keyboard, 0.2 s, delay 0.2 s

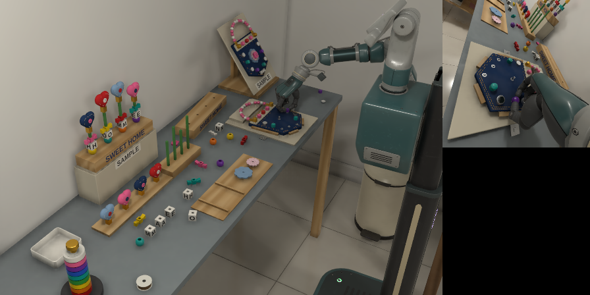R 258 1128 1871, 0 100 0, -88 0 -48, 5, tips 18 32 107, 19 59 108, 7 45 63, -10 42 56, -22 42 51. Base. Camera 1155, 0 57 82, 100 0 0

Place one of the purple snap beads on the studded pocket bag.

> a1 f1 s1 x4
